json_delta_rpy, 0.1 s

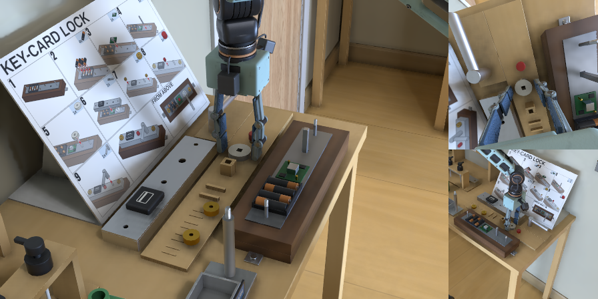R 476 -336 33, 0 0 -100, -98 20 0, 56. Base. Camera 282 591 668, 19 -80 -56, -98 -21 -3

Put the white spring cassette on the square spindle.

{"arm": {"grip": 0.25}}
